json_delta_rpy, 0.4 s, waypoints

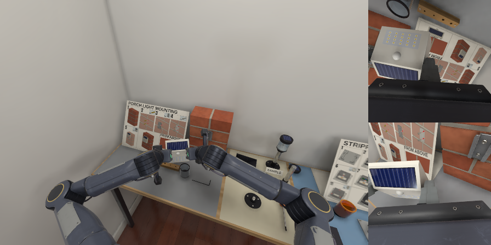R 571 173 189, 59 54 -60, 58 -80 -14, 0. L 511 293 188, 78 15 -61, -28 95 -13, 0. Base. Camera 56 31 745, 76 27 -59, 33 -94 0

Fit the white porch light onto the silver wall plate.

{"right": {"position": {"x": 16.0, "y": -34.6, "z": 30.4}, "rotation": {"roll": 0.3, "pitch": -0.2, "yaw": -9.5}}, "left": {"position": {"x": 39.7, "y": -30.3, "z": 31.0}, "rotation": {"roll": -0.4, "pitch": -0.7, "yaw": -10.5}}, "base": {"forward": 0.2, "left": 0.0, "turn_left": 0.0}}
